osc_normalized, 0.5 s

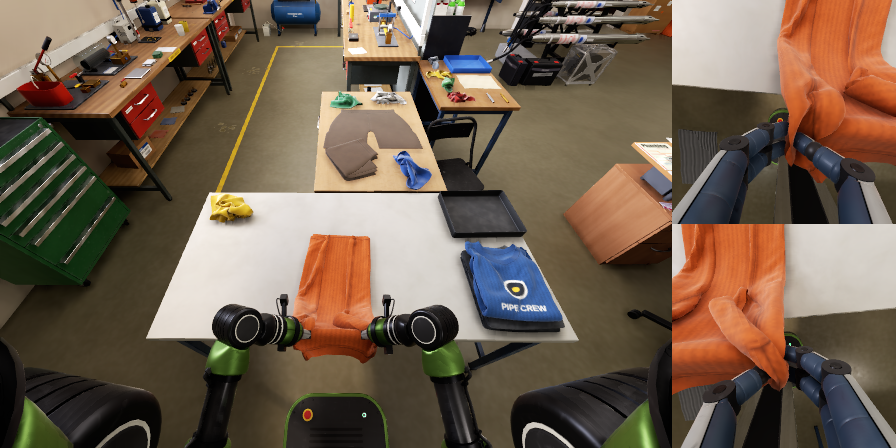R 298 -116 240, 17 1 -99, 0 -100 -1, 0, tips 0 -10 144, 12 3 146, -12 1 146. L 299 122 239, 17 1 -99, 0 -100 -1, 1, tips 0 16 144, 12 -1 146, -12 -1 146. Base. Head 0 52. Camera 106 0 975, 62 0 -78, 0 -100 0

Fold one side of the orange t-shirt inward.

[-0.003, 0.004, 0.269, 0.000, 0.000, 0.000, 0.99, 0.000, 0.000, 0.000, 0.000, 0.000, 0.000, 0.000, 0.000, 0.000, -0.002, 0.006, 0.269, 0.000, 0.000, 0.000, 1.00, 0.000, 0.000, 0.000, 0.000, 0.000, 0.000, 0.000, 0.000, 0.000, 0.000, 0.000, 0.000, 0.000, 0.000]
